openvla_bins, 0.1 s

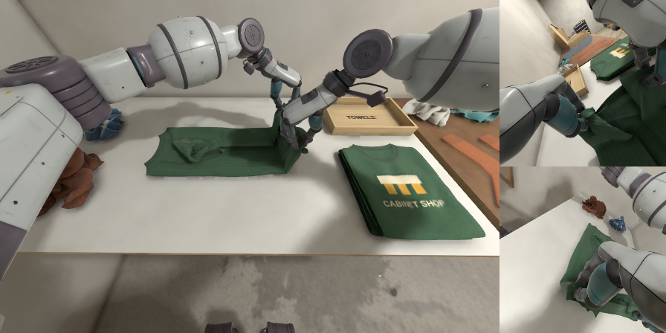R 141 -74 525, 8 61 79, -100 2 8, 3, tips 21 35 153, 30 58 153, 6 58 153. L 133 -219 639, 13 61 78, -99 10 8, 3, tips 20 -43 153, 28 -67 155, 5 -66 155. Base. Head 0 52. Camera 497, 0 -62 -79

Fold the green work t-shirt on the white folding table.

118 124 123 128 130 127 0 128 128 128 128 128 128 128 128 128 119 124 123 128 129 127 0 128 128 128 128 128 128 128 128 128 128 128 128 128 128
